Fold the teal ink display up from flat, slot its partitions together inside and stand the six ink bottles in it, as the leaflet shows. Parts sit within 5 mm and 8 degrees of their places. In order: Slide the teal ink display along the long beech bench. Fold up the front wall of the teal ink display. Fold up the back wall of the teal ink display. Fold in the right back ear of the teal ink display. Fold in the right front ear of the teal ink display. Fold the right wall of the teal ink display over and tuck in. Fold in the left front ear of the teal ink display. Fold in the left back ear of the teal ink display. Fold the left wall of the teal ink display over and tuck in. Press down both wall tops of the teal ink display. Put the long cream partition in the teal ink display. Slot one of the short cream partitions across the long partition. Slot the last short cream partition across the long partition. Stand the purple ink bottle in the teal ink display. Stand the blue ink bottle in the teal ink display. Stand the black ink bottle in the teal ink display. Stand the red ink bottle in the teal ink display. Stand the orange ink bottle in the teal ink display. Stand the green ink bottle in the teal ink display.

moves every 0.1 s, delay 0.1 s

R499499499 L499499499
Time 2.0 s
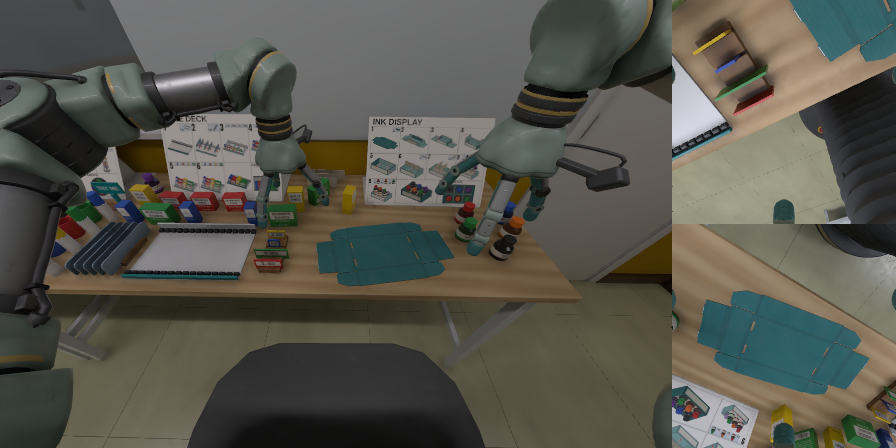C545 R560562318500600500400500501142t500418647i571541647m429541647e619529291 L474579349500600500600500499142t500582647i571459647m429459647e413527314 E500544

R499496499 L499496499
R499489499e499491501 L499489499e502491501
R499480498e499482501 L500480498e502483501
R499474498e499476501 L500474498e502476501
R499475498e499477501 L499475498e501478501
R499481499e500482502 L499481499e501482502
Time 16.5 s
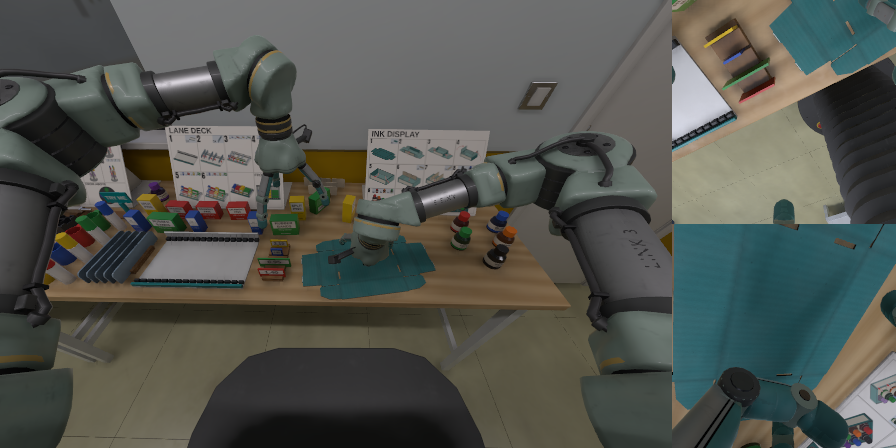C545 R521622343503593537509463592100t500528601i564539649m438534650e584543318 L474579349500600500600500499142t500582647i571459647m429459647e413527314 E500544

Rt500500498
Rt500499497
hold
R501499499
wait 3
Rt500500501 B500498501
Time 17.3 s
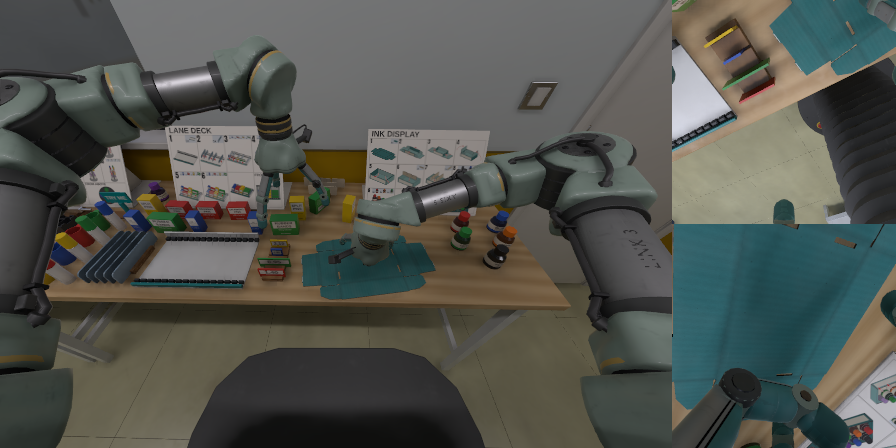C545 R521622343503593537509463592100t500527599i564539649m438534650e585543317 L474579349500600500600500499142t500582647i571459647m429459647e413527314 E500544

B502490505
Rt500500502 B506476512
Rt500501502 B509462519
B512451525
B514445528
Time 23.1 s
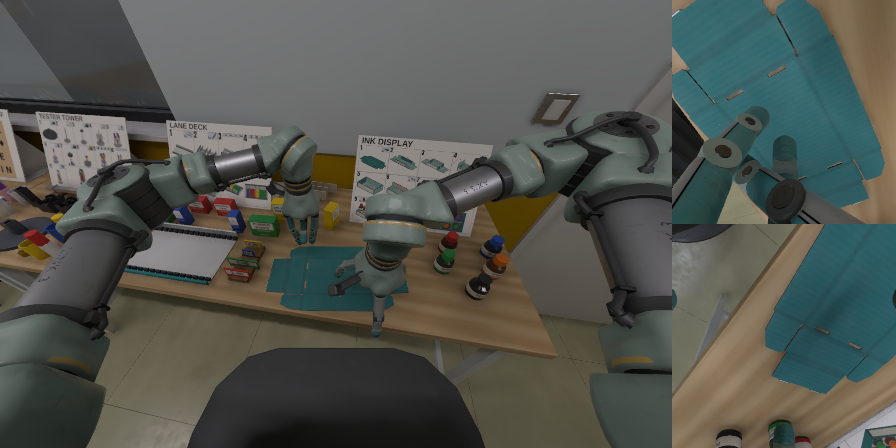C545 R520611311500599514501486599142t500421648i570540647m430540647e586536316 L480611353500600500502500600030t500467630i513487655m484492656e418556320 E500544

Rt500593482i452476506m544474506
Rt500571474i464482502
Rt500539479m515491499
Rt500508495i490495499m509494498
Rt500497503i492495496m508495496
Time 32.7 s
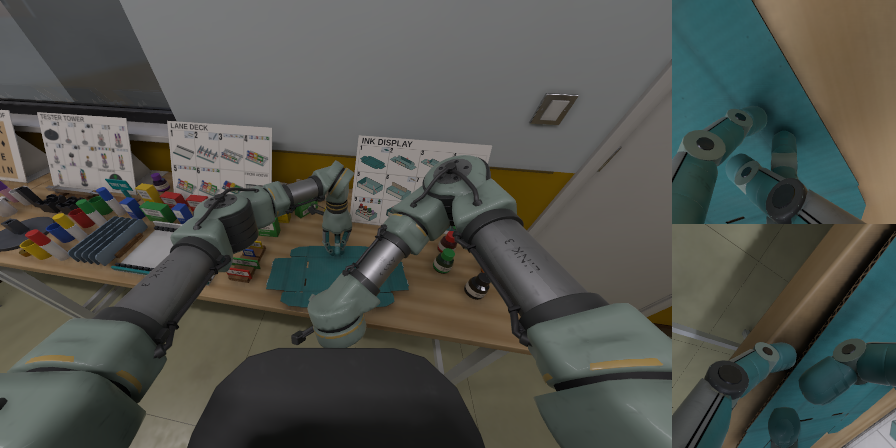C544 R501641313501591542502458591009t500501647i517509608m484509608e551555325 L502639366502599489502511599029t500466630i515486653m488493655e451572324 E500544

R500503508
R500501510t500498501 Li503500502m488500500
R500500510t500497501 Lm490501499
R501498508501500500500t500496502 Li503500502m490500500
R501496505502500500500 Lm492501500
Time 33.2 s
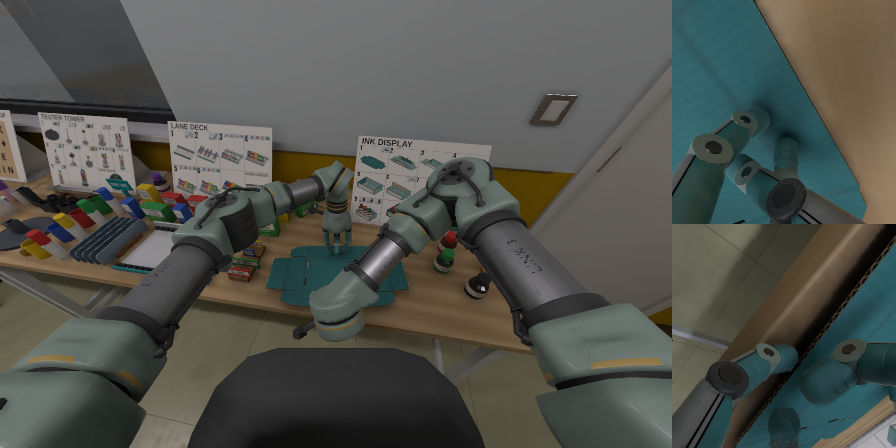C544 R501642316501590543501457590010t500502646i517509608m484509608e553556325 L502639366500599489501511599032t500466630i513487654m482492654e452572324 E500544

R501492502504500500500t500497502 Li508499502
R500488501506500500500t500498501 Li507500502m497499501
R500485501t500500499e497490500 Lm498499501
R500485502t500501499e503491500 Li505502502m499499502
R500485503 Li507501502m500499502
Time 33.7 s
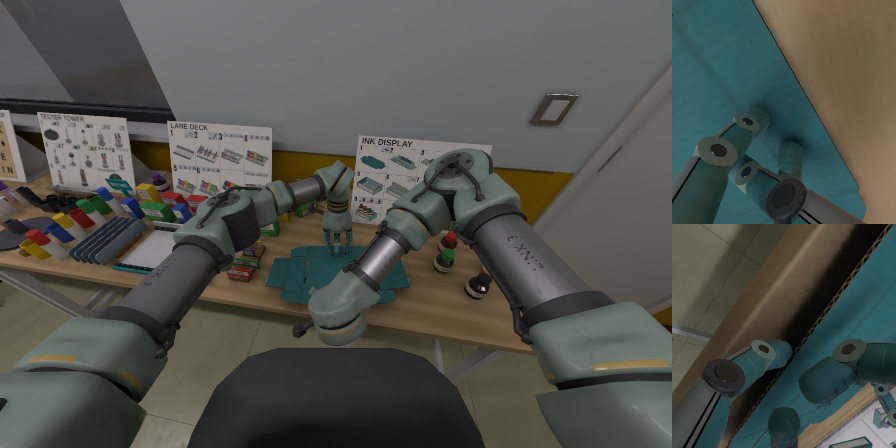C544 R501638317500588548501452588010t500498647i517509608m484509608e550552324 L502639366499599489501511599034t500466630i513486655m478493654e453571324 E500544

R500484503t500502500 Li505503501m501498502
R500480505498500500500 Li505502501m501497501
R500477508496500500500t500503499 Lm501497501
R500474510495500500500 Lm502496501
R500474511495500500500t500503498 Li506501501
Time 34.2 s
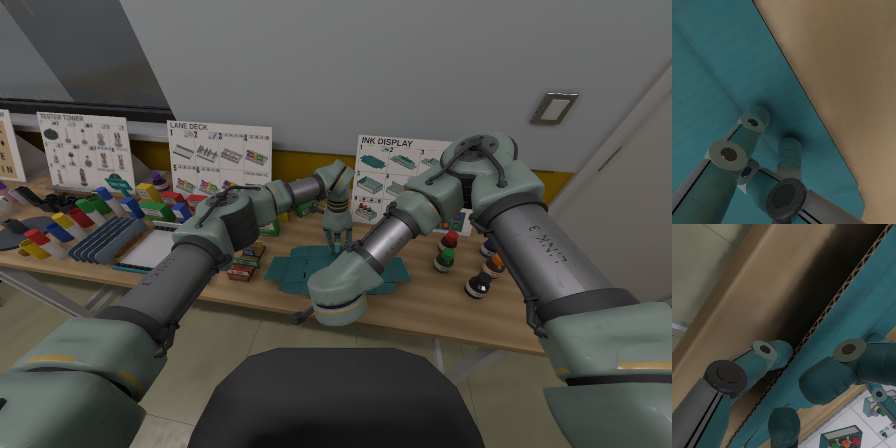C544 R501629320501589545501455589010t500498648i517509608m484509608e554546324 L502638366500599489501511599033t500466630i514487656m481494655e452571324 E500544

R500474513494500500500 Li505502501m503496501
R500475514494500500500t500503498 Li504502500
R500476515493500500500t500503498 Li503502500m502495500
R500478515494500500500t500503498 Li505501500m502495500
R500484511t500503498 Li502503500m503494500
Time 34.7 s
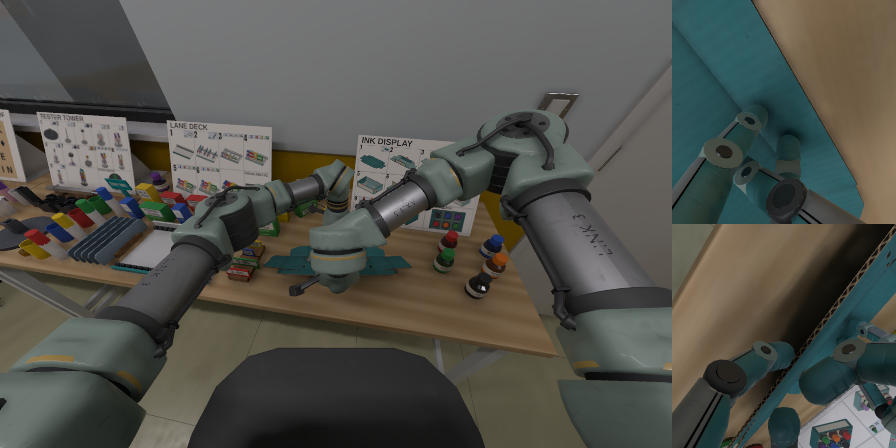C544 R501617325501593536501463593009t500500647i517509608m484509608e563538322 L502638366501599490501510599032t500466630i515486656m483494656e452571324 E500544

R500492505498500501500 Li501504500
Li501504500m504494500
Li500504499m503493500
Li500505499m503492500
R499501498 Li499505499m504492500
R499506491501500499500 Li499505500m505492500
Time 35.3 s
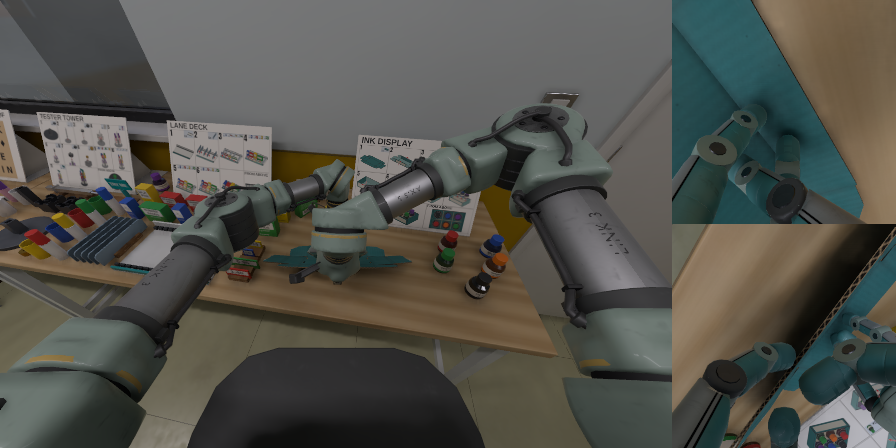C544 R501615327500594534501466594009t500500646i517509608m484509608e566536322 L502638366501599490501510599033t500466630i516486656m483494656e451571324 E500544

R499513482502500499500t500502499 Li501504500
R499517477503500500500 Li499505500m505491500
R500519476503500500500 Li497506499
R500522480502500500500t500501500e486520504 Li497507499m506491499
R500525485502500500500 Li497507499m507492499
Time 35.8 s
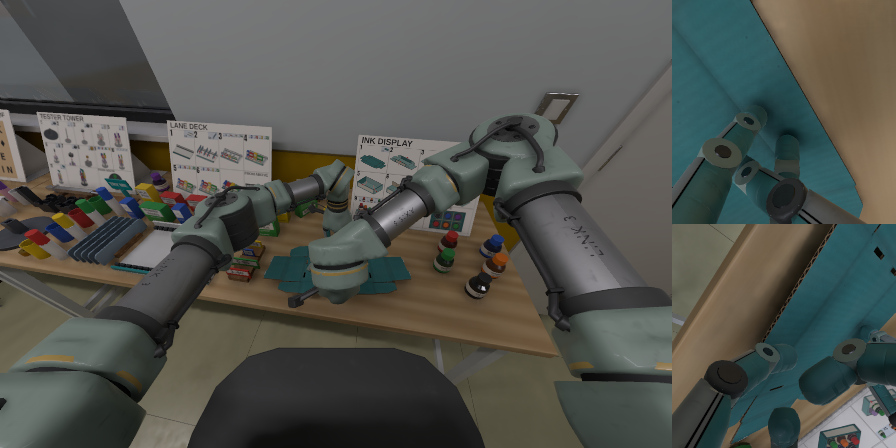C544 R501622319500593537501463593010t500502646i517509608m484509608e561539323 L502638366501599490501510599033t500466630i515486656m483493656e452571324 E500544

R499528489502500500500t500498501 Li496507498m506491499
R500528490503500500500
R500528490503500500500 Li497507498m507491499
R500526490 Li495508498
R500517493501500500500
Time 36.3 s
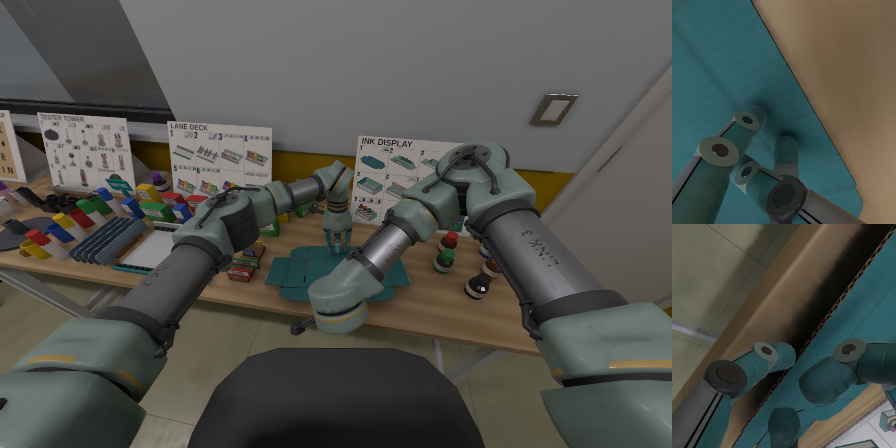C544 R501635314500591541501459591009t500500647i517509608m484509608e554550324 L502639366501599490501510599033t500466630i515486656m483492656e452572324 E500544

R500507498
R500501500 Li495509498m508492499
Li494509498
Li494510498
Lm505495499
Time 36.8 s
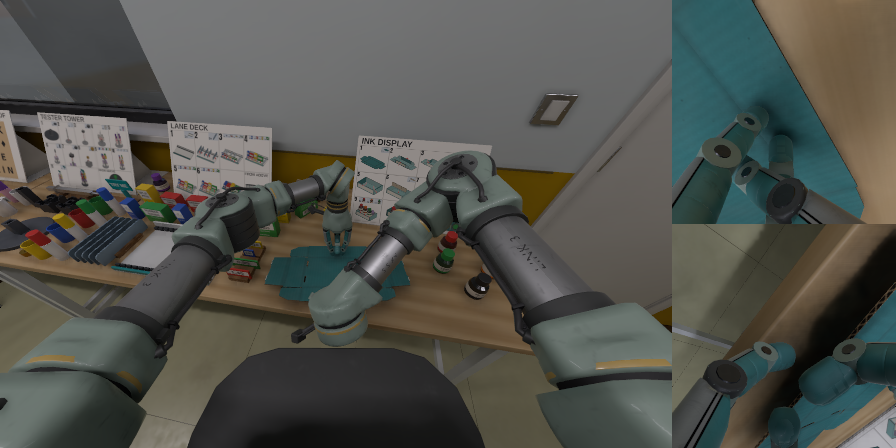C544 R501638313500591542501458591009t500500647i517509608m484509608e552553325 L502639366500599489501511599031t500466630i513487656m488487655e452572324 E500544

R500503501 L499515498i496509498m502499500
R500508501 Lm496506501
R501511502 Lm497502501
R501510502501500500500 L501515499m496503501
R500506505 Li498507498m495504501
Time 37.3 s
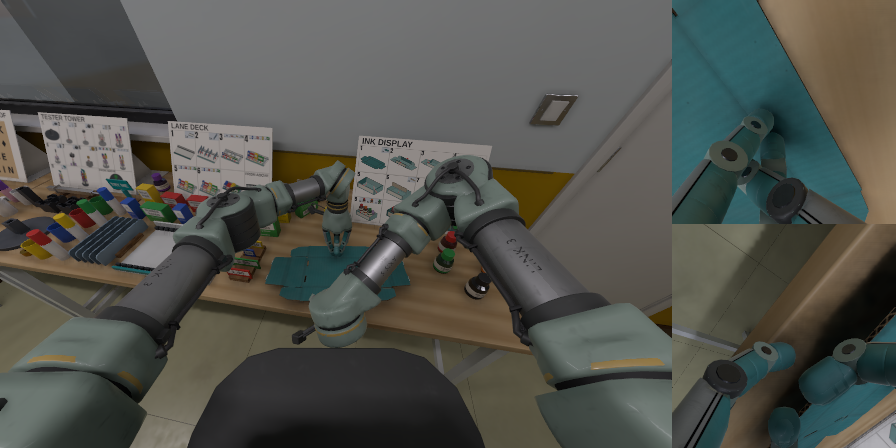C544 R501641313500591542501458591009t500500647i517509608m484509608e552555325 L501639366499599489501511599028t500466630i510489655m491485655e452571324 E500544

R500503508 Li499507498m495505501
R501501510 Li500507499m498508499
R502500511 Lm492506500
R501498510501500500500t500497502m499501501 Li499507499m491507500
R501496509503500500500m499502502 Li499505499m489507501
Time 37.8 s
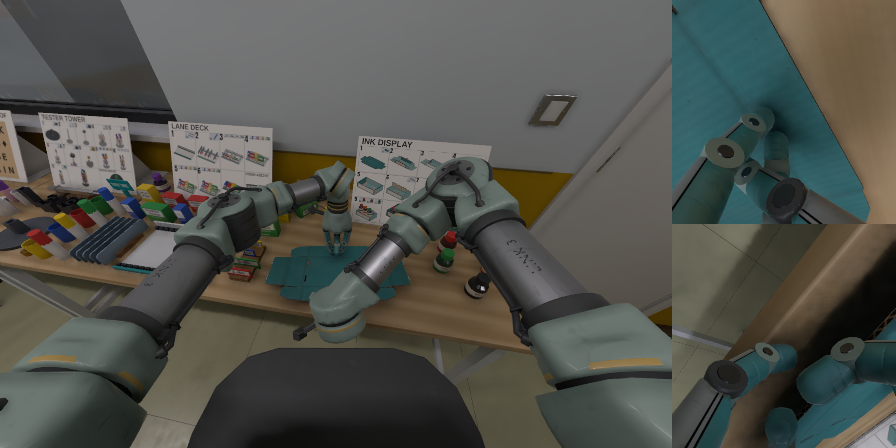C544 R501642316500590543501457590008t500501646i517508607m484507607e552556326 L502639366499599489501511599026t500466630i511490655m490489654e453572325 E500544

R501493507504500500500t500499501i500503502m499503502 Li500504499m489508501
R501490506505501500500m499504503 Li500504500m489508501
R501487506t500501499i500504502 Lm488509501
R501486506i500504502m499504503 Li499503500m488509501
R501485506500500500500i500503502m500504502 Li501502500m489508501
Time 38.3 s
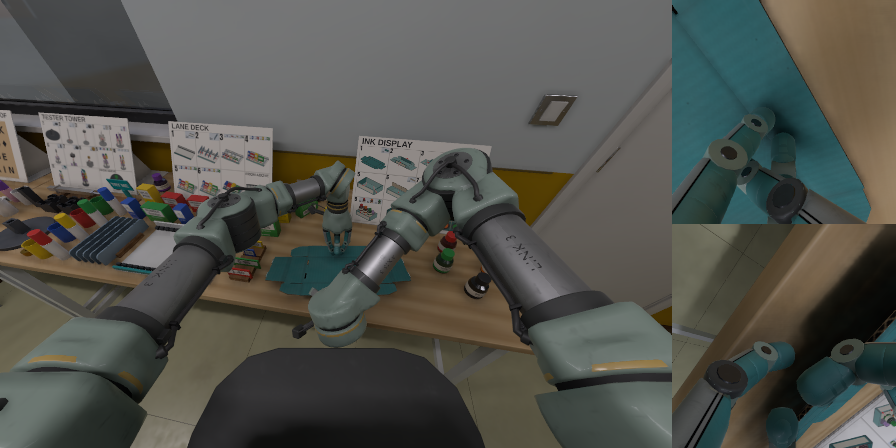C544 R501638317501587549501451587009t500500647i516509607m483509608e550552325 L502639366499599489501511599026t500466630i511490655m487493654e453572325 E500544

R501484506 Li500502500m489508501
R501481508498500500500i501502502e515488500
R501477510496500500500 Li501502500m488508501
R501475511494500500500i501500500m500499500 Li498503499
R501474511494500500500i500498499m500498499 Li498503498
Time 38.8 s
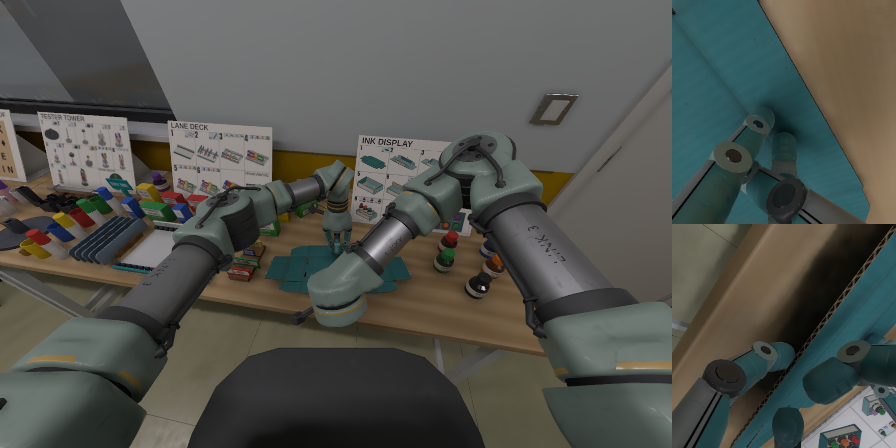C544 R501629320501589546501454589011t500500647i517512610m484512609e554546325 L502638366500599489502511599026t500466630i511490655m487493655e452571324 E500544

R501475513494500500500 Li499502499
R501476514493500500500t500501500 Li502501500m488507501
R501476516493500500500 Li502500500m487507501
R501477515494500501500
R500484511496500501500t500502499 Lm486506501
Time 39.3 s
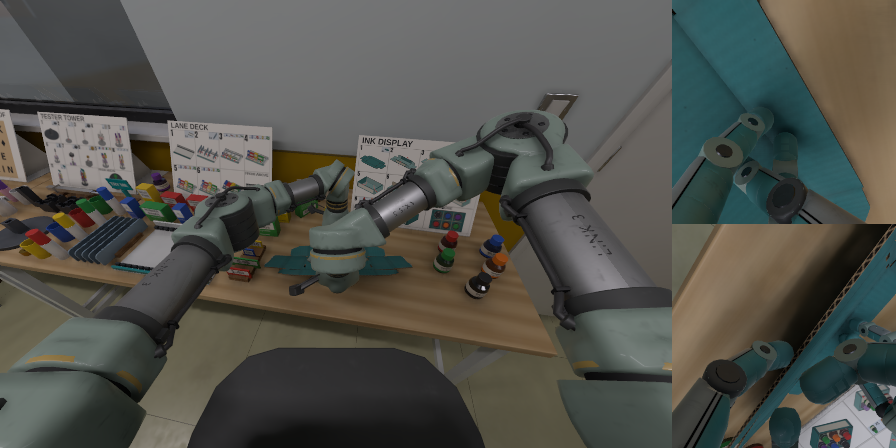C544 R501618326501593537501463593011t500499648i517510609m484510609e563538323 L502638366500599489502511599027t500466630i512489655m487494655e452571324 E500544

Rt500503499 Li502500501
Rt500503498
Li501500501
Rt500503498
R501501499 Li502499500m487505501
R501507493501500500500 Li503499500
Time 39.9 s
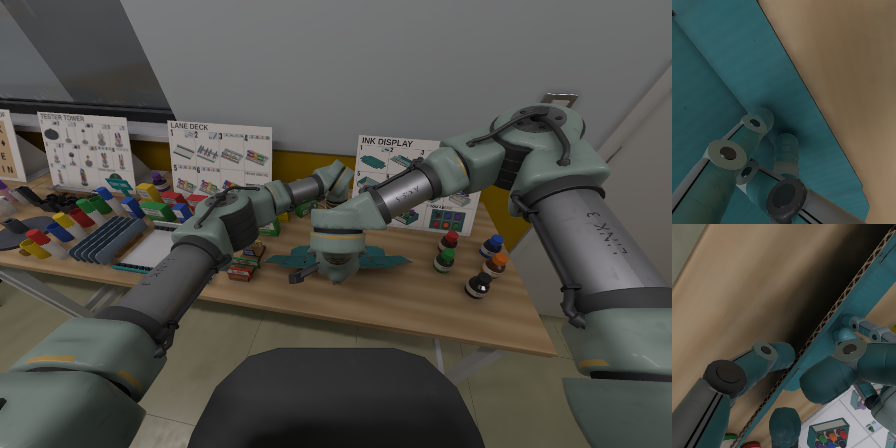C544 R501615328500594534501466594010t500500647i517510609m484510609e565536322 L502638366500599489502511599027t500466630i511489655m486494655e452571324 E500544

R501514486502500500500 Li503498500
R501519480502500500500 Li502499501m486504502
R500521479502500500500 Li502499501
R500522481503500500500
R500523484 Lm485503502
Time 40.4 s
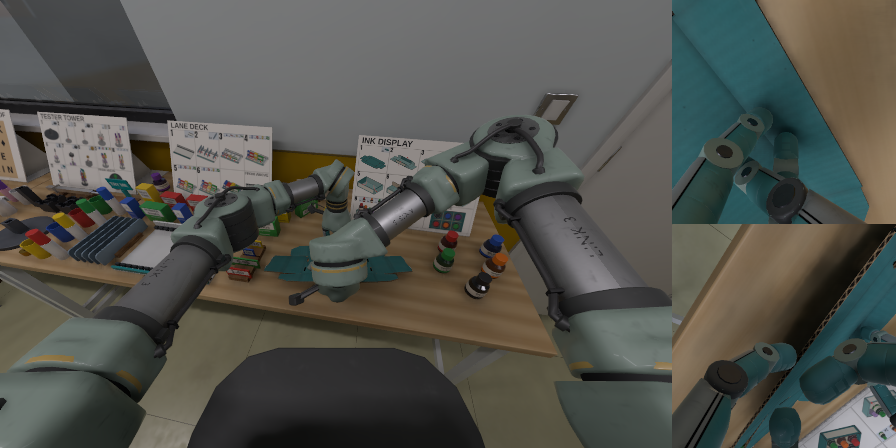C544 R501622320500593537501463593010t500501646i517510609m484510609e561540323 L502638366501599489502511599027t500466630i512488655m486494655e452571324 E500544

R501524486503500500500 Li503498501
R501524487t500499501
R501528490502500500500t500498501 Lm485502501
R501530496502500500500 Li505499501m484502501
R501522507502500500500e499520501
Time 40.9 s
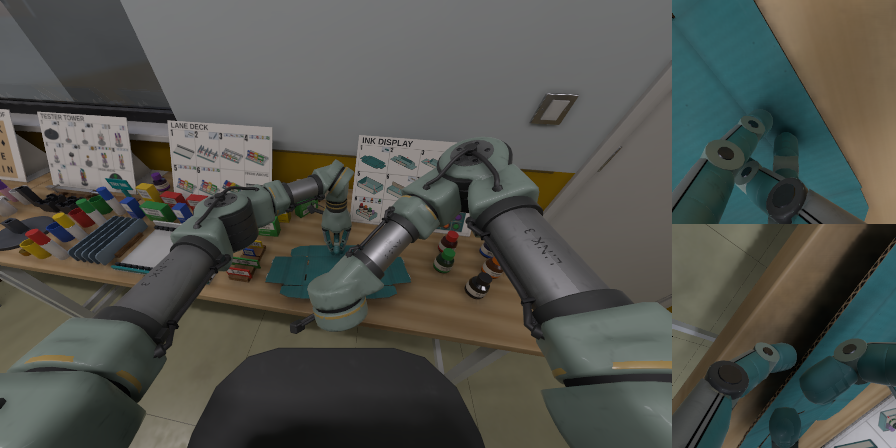C544 R501634314500591541501459591010t500500647i517510609m484510609e554548325 L501638366501599489502511599028t500466630i510488655m486494656e452571324 E500544

R501510515 Lm485501501
R502501514 Li506499502m485500501
R502500507
Li507499502m485499501
Lm485498501
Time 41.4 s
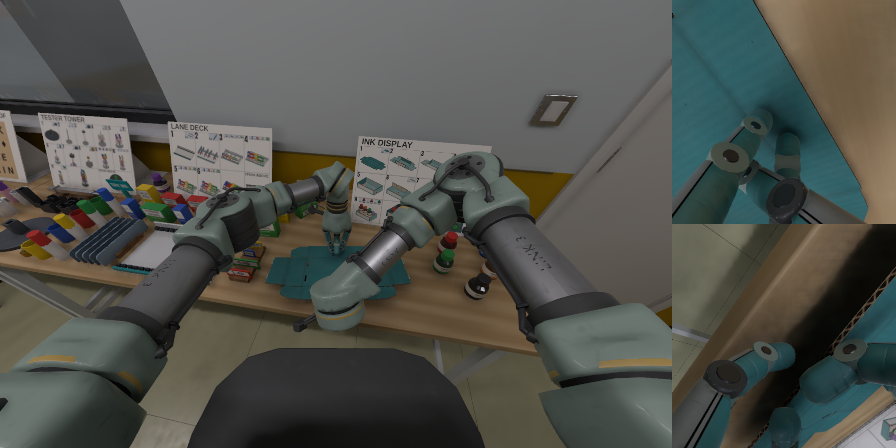C544 R501639318500591542501458591010t500500647i517510609m484510609e555554325 L502639366500599489502511599028t500466630i511488655m485495656e452572324 E500544

R500499500 Li509498502
Lm484497501
hold
L499510497m484496501
L499499497m484496501
L499490493m484495501
L499482486500499500500i509498501m485495500e486496502
L499480475499499500500i503498500m489495499
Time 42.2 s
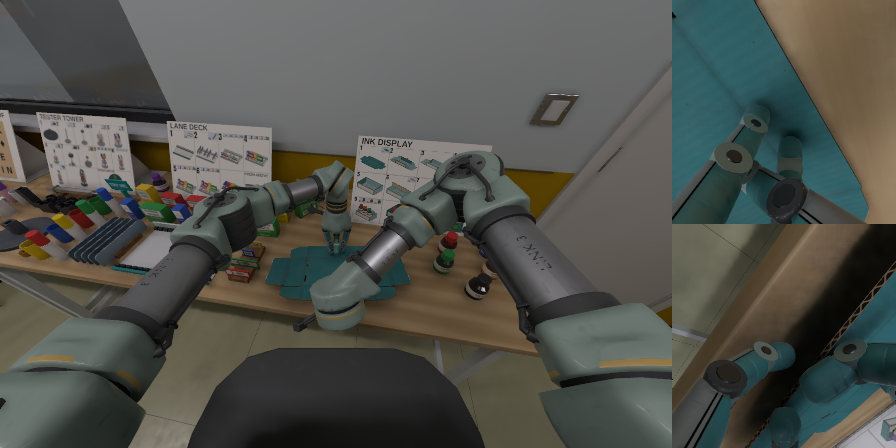C545 R501639318500591542501458591010t500500647i517510609m484510609e554553323 L501638365500599489501511599035t500466630i516488656m479494656e450571323 E500544

L498485463498500500500i500498500m503497500
L498495463497500500500i500498500m507498500
L499508474i501498500m510500500
L500516487m510503498
L500518495i502499500
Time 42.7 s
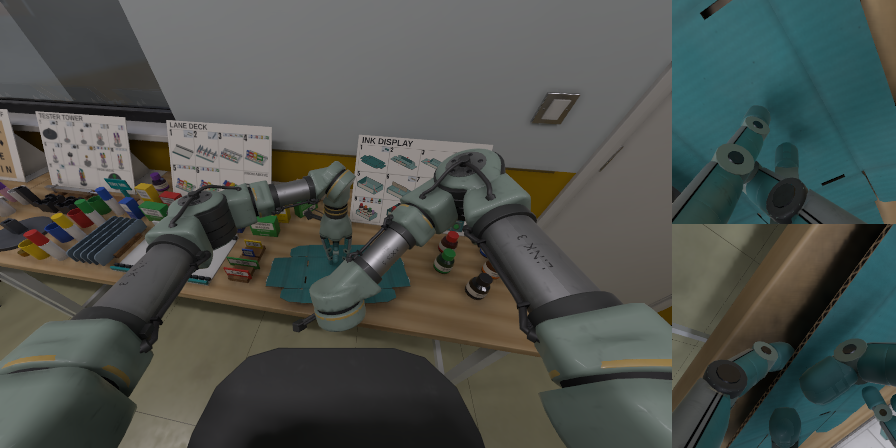C545 R501638318500591542501458591010t500500647i517510609m484510609e554552324 L501634352500599487501513599035t500466630i513488656m478489657e441571323 E500544

L500515499i501499500m504502499
L499516499i503498501
R500495502499500500500t500503498 L498517499i503498501m501503500
R500488509497500500500t500505497 L497516499i504497501m501504500
R500483516496500500500t500507496 Li502498500
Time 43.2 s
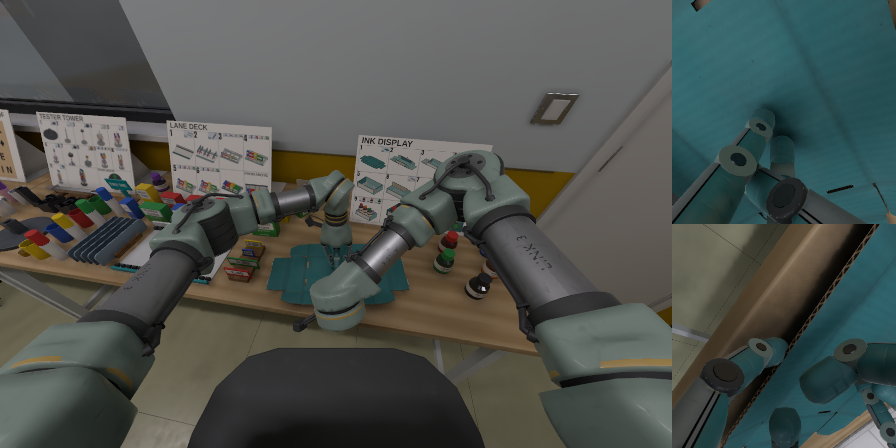C544 R501639318500591542501458591013t500495649i517510609m484510609e555553324 L501638351502599486501514599029t500466630i510489655m485490656e441574323 E500544

R500483520495500500500 Li503498500m500505499
R500488524495500500500t500509495 Li505497501m498504500
R500493526495500500500t500510495 Li505498501m498504500
R500498527495500500500t500510495 Lm499505500
R500502525495500500500t500510496 Li504498501m498504500
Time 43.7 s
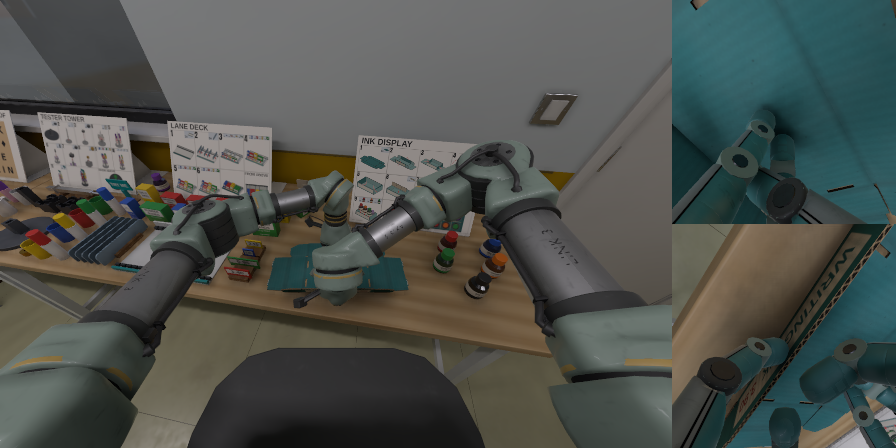C544 R501633327501594534501466594012t500496648i517510609m484510609e562548324 L501639352502599486501514599028t500466630i510489655m486490656e441575323 E500544

R500504521495500501500t500510495 Lm500506499
R500505517495500501500 Li503498501m501508498
R500505515495500500500t500509495 Lm500507498
R500506513495500500500 Lm498506499
R500505511496500500500t500505497 Li504497500
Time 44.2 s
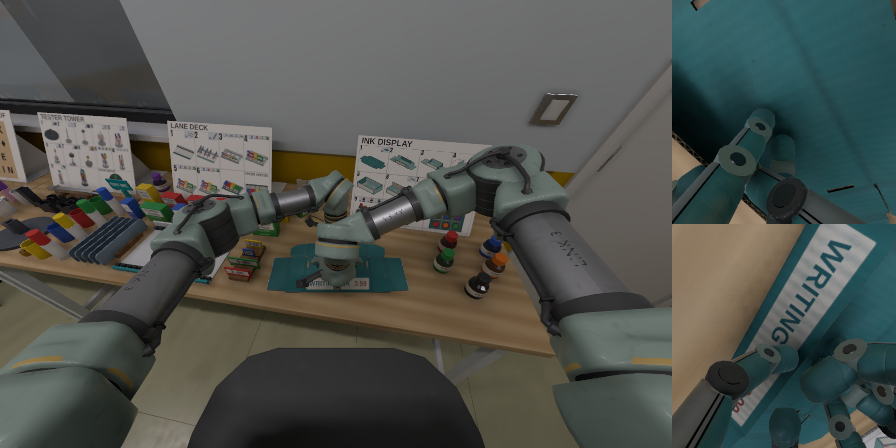C544 R501635334500597526501474597011t500503645i517510609m484510609e565550324 L501639352502599486501514599028t500466630i510490655m485490656e441575323 E500544

Rt500505498 Lm499507499
Rt500504498 Lm499507499
Li505497501m498505500
Li504497501
Rt500503499
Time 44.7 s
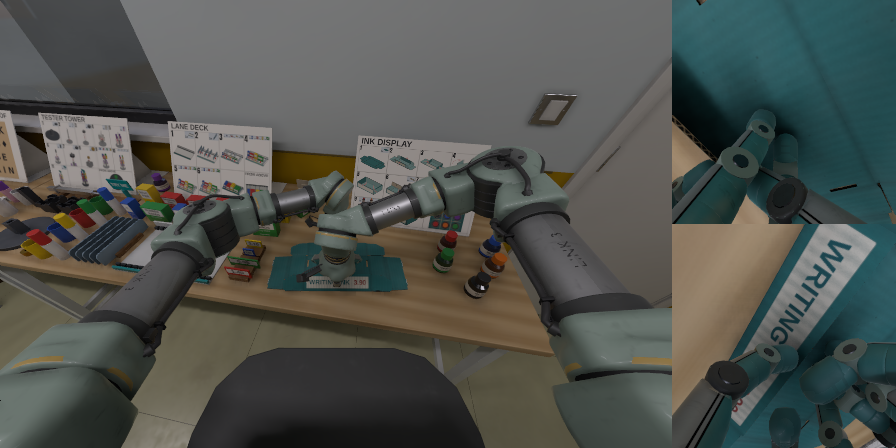C544 R501635336500598522501478598011t500502645i517510609m484510609e566551325 L501639352502599486501514599027t500466630i510489655m486493655e441575324 E500544

R501502501503501500500 Li503498501m498505500
R501496494505501500500t500502499 Lm498504500
R501493485 Lm497504500
R501492479500500500500 Li504499500
R500495474495500500500t500501500 Li505500500
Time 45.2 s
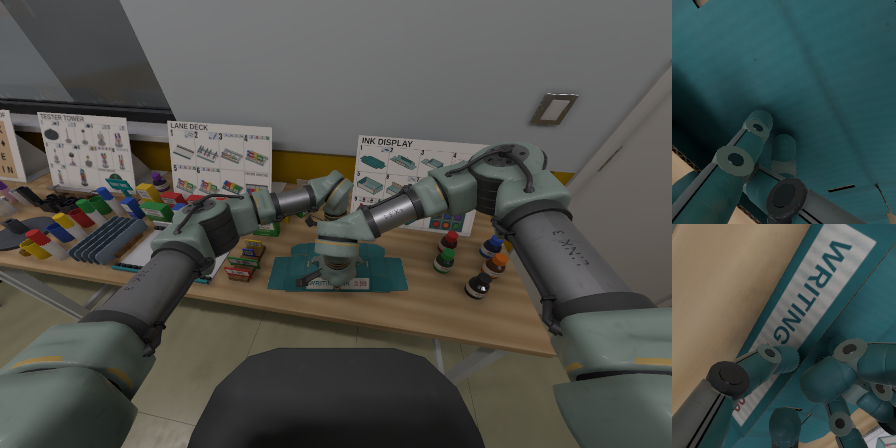C544 R501633332500597526501474597012t500503645i517510609m484510609e565549324 L501639352502599485501515599029t500466630i510487655m486491655e441575323 E500544

R500498473492500500500t500499501
R507491476491505500500t500498501 Li507497501m497506500
R521476481491514502500t500497501 Li506496501
R535468491491527504500 L497508499
R545473502492539505500t500498501 L497499499m497506500
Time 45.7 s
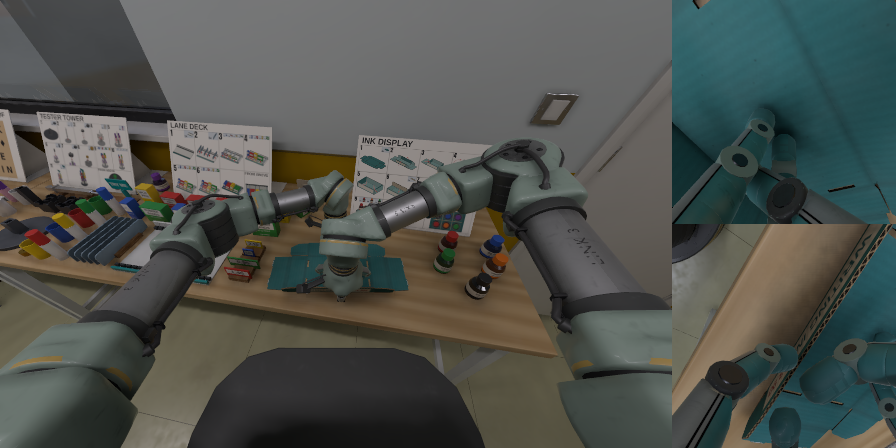C544 R506628321500599514512486598010t500501646i517510609m484510609e569547323 L502638352503599486501514599028t500466630i510489655m485491656e441575323 E500544

R549483511493547504500e556507484 L497491497502505502500
R549489515494550503500 L496484493506513498500m497505500
R544491517494551502500 L495482487510523495500m501499500
R537493520495551501500 L491487481513531493500m502495500
R526495526497551501500 L490493479515537493500m501494500
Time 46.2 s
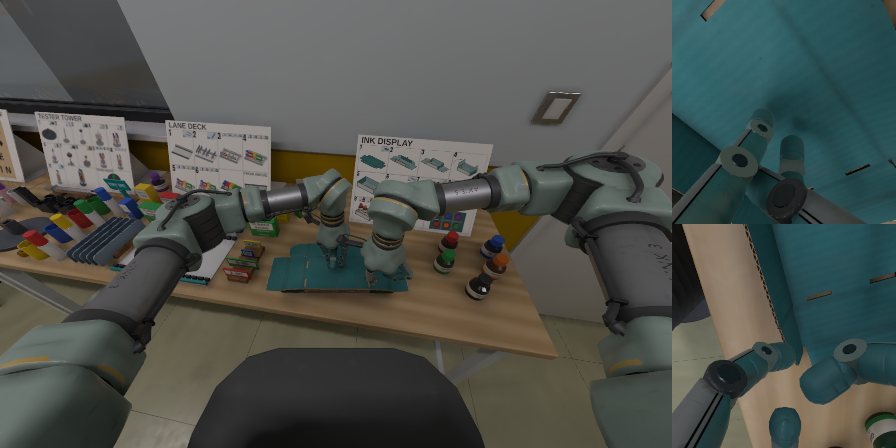C545 R527621326500600503578498563010t500500647i517510609m484510609e593548314 L499634348503600493521506598029t500466630i510489655m482496656e435572322 E500544

R514497534498551500500 L489497479516539493500m502497500e465504492
R503499540499551500500 L491502482515535495500
R494501544500551500500 L492508486512527497500
R490501546500551500500 L495512491508517498500
R487501546500551500500 L497514495504508499500
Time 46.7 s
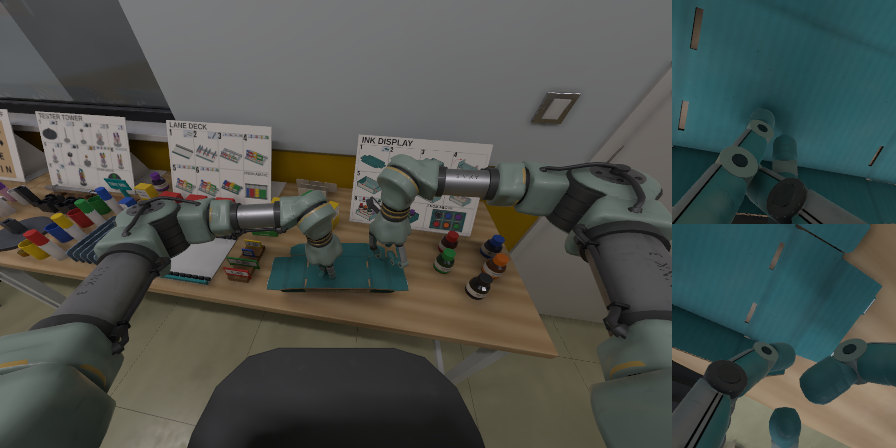C545 R532620341500600499600500493010t500500647i517510609m484510609e596552313 L496634342512599511565483574028t500466630i510489655m484492656e420572319 E500544

R483502544500551500500 L499514497
R477505541499551501500 L500512499
R469508537497550502500 L499513500m498499500
R461512534495549504500 Li502498500m498499500
R455515531494548504500 L499513501i503497500
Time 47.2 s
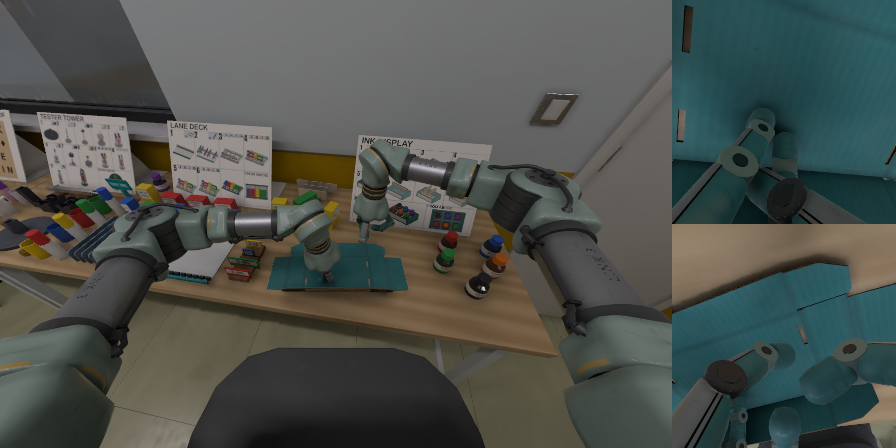C544 R521622364497600497556499417010t500500647i517510609m484510609e580558321 L496638341515598514570480568026t500466630i511490655m487493655e419575319 E500544

R453518529493546504500 Lm498498500
R461522522494537503500 Li504496500m498498501
R475529513496523502500 Li504495500
R490527506499510501500 Li505495500m500498500
R498517502500503501500 Li505494500m498497501
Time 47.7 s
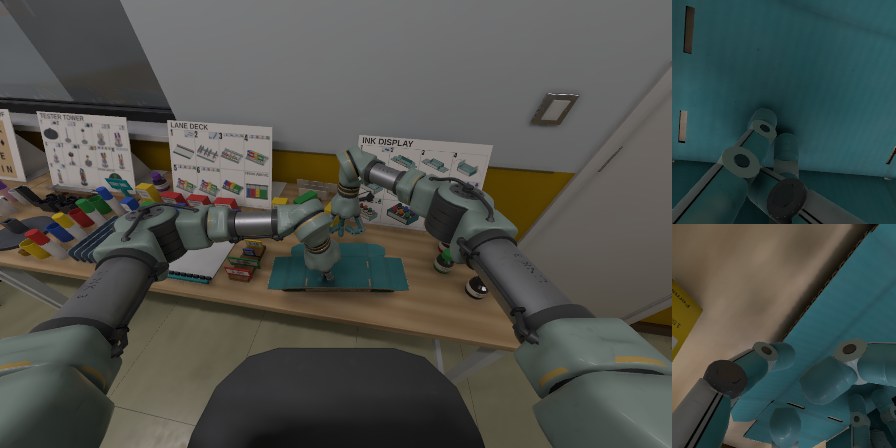C544 R505633374489599491501491400010t500500647i517510609m484510609e555567324 L496638341515598513571480568026t500466630i510491655m486494655e419575319 E500544

Li505494499
Li506494499m498497501
Li507494499m498497501
Li506495500
Li510492501
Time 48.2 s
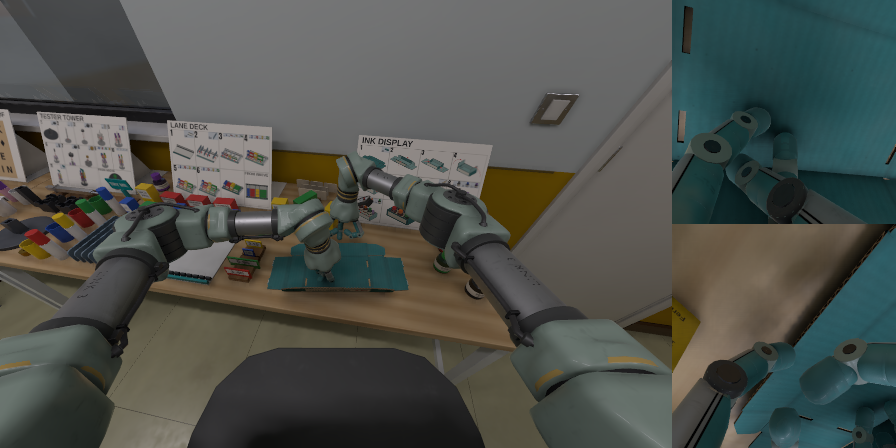C544 R504636374488599491499491400010t500500647i517510609m484510609e553570323 L496638341515598513571480568029t500466630i513487653m487493655e419575319 E500544

Li503496501m498498500
Li503497502m495496501
Li501498502m494496501
hold
Li502498502m495496501
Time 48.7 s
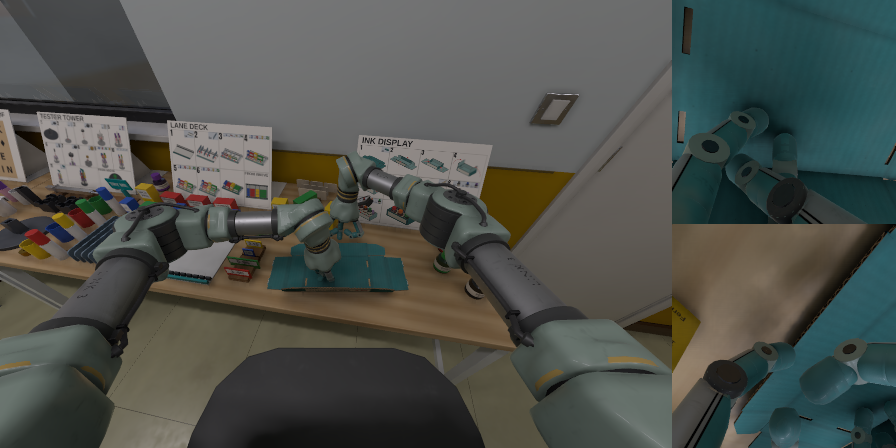C544 R504636374488599491500491400010t500500647i517510609m484510609e553570323 L496638341515598513570480568030t500466630i513486654m485493655e419575319 E500544

R501499499 Li503498502
Li508496503
R501500500 Li507498502m498497501
R501504501 Li506498502
R501510501 Li506499502
R502514501 Lm498496501
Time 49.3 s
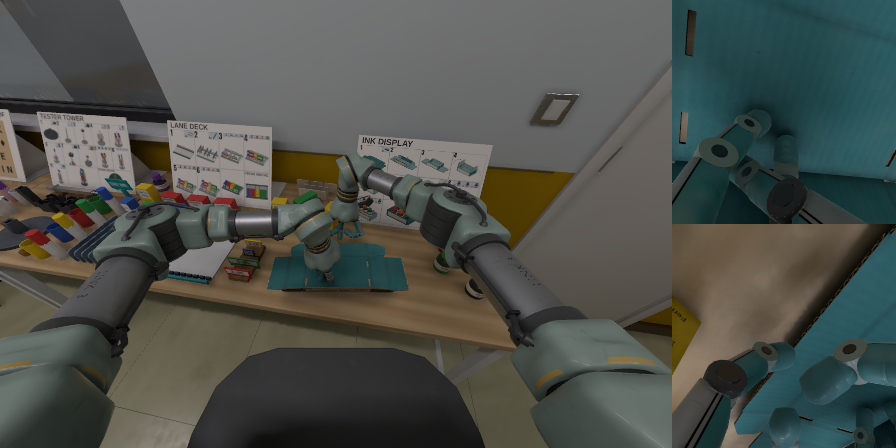C544 R504636375488599491500491400010t500500647i517510609m484510609e553570323 L496637341514598514570480568030t500466630i511487654m484493655e419575319 E500544

R502514501 Li506499502
R502510497499500500500 Li506500502
R501504492497500500500 Li507500502
R501498490494500500500 Lm499495501
R501495491492500500500 Li505501501
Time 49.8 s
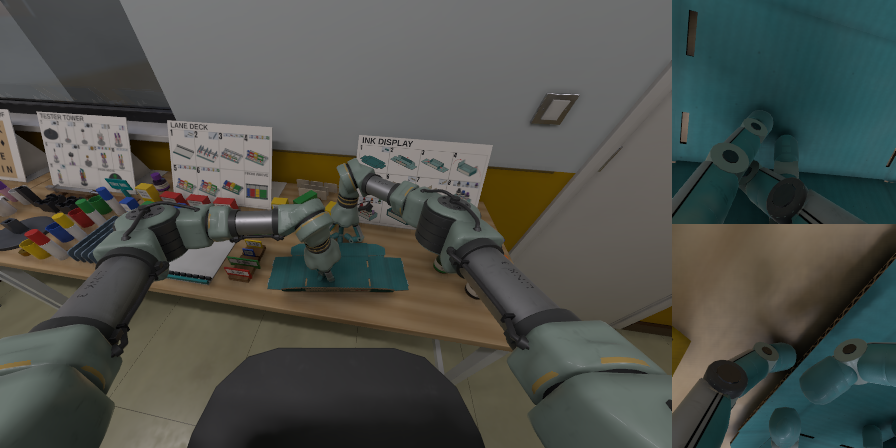C544 R505641374488599490500490401010t500500646i517510609m484510609e551573323 L496637341514598514570480568029t500466630i509488655m484493656e419574319 E500544

R500492493491500500500 Li504502500
R500489494492499500500 Li505502500m497494501
R500486490493499500500t500503499 Li507502501
R500485485494500500500 Li511500502m497493501
R501485481495500501500t500505497 Lm498493501
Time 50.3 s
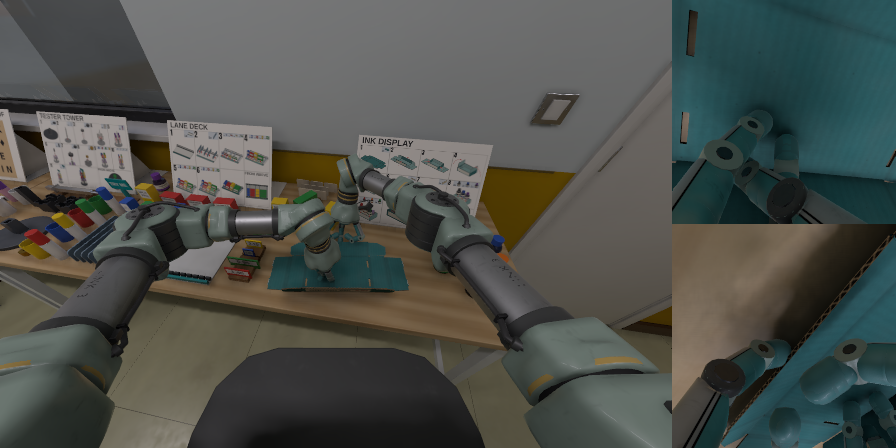C544 R505638370488597478500478403012t500497649i517510609m484510609e546570322 L496637341514598514570481568029t500466630i510487655m484493656e420574319 E500544

R501488478496500501500 Li511500502m498493500
R500492475495500501500t500509495 Li512500502
R500497475493500500500 Lm499493500
R500501476492499500500t500510495 Li512501502m500494500
R500504478492499500500t500510495 Li511502502
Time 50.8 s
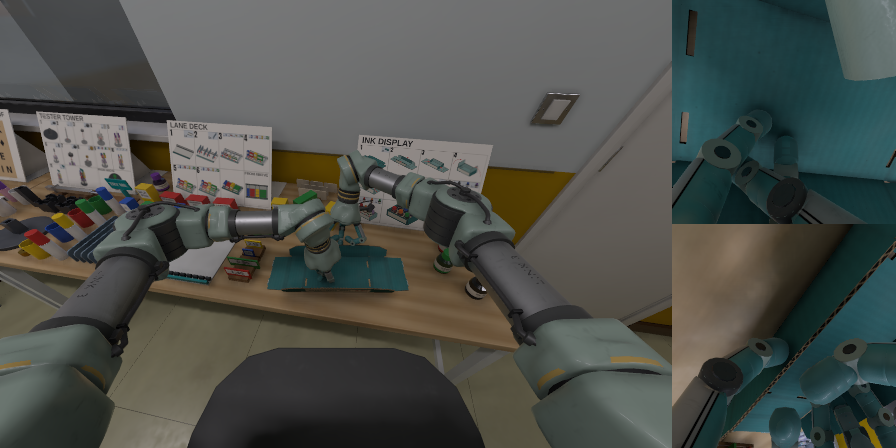C544 R504633363487595472500472404013t500495649i517510609m484510609e555569323 L496637341514598514570481568030t500466630i510487655m483492655e419574319 E500544

R501506482t500510495 Lm502495500
R501506485495500500500 Li511503502
R501506487t500508495e502511498 Lm502495501
R500506489t500505497
Lm502496501
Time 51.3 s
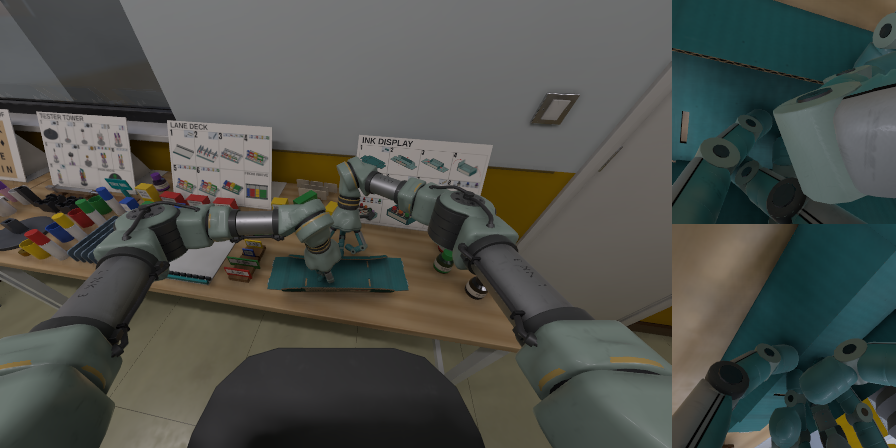C544 R505634355488592464501464407011t500502645i517510609m484510609e557571323 L496638341513598514570481568029t500466630i511488654m485492655e419574319 E500544

R500506492
Rt500505498 Lm499495501
Li510503502
Rt500504498
Rt500504498 Li511504502m498494501
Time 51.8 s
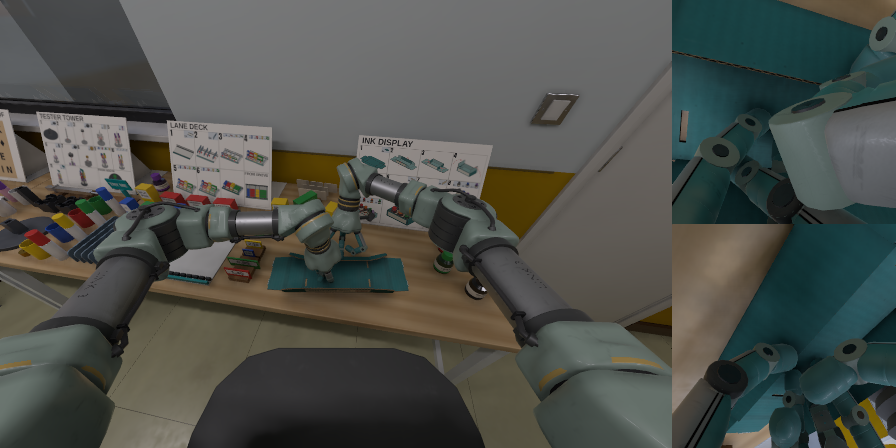C544 R505635354488593464501464407011t500501646i517510609m484510609e558572322 L496638341514598513570481568029t500466630i511488655m486492655e419575319 E500544

R500502497503500500500 Li512503502
R500496503508501500500t500504499
R500493512511501500500t500503499 Lm497494501
R500492520511501500500
R501496525509501500500
